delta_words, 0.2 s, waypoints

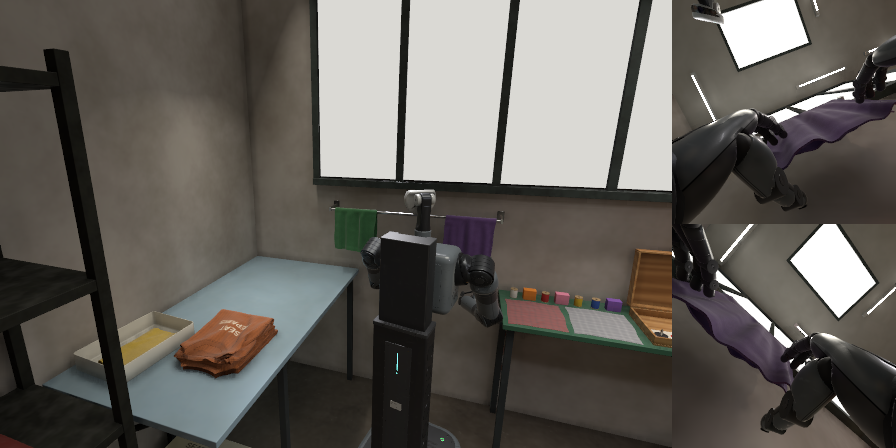R 776 714 1860, 41 -51 76, -17 -86 -48, 80, tips 17 -1 124, 28 95 125, 6 95 125, -17 95 121. L 606 711 1931, 60 -49 64, 18 86 48, 80, tips 16 2 124, 28 -95 125, 6 -95 124, -17 -95 121. Base. Camera 1680, 0 26 97, 100 1 0

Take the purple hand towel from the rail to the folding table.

R up 9 away 1 close 1t500500500i500500500m500501500r500500500 L up 9 away 1t500500500i500500500m500500500r500500500
